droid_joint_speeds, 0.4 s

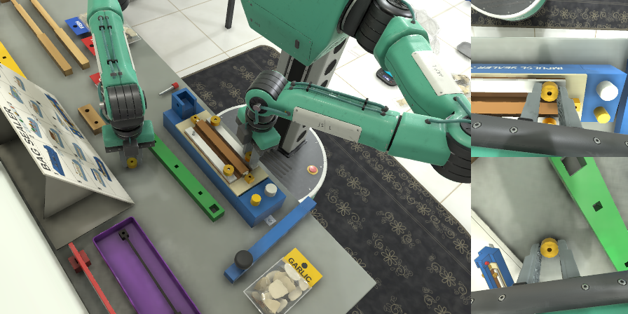R joints 80 14 -89 76 81 -87 3, 651 -10 23, 1 0 -100, -86 51 -1, 25. L joints 101 51 -105 126 91 -81 57, 457 205 95, -1 0 -100, 30 96 0, 23. Torso joints 536. Base. Camera 966 497 854, -50 -33 -80, -68 72 13

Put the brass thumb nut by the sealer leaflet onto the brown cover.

[0.00, 0.00, 0.00, 0.00, 0.00, 0.00, 0.00, 1.00, 0.00, -0.01, 0.00, -0.01, 0.01, -0.02, -2.25, 1.00, 0.000, 0.000, 0.000, 0.000]
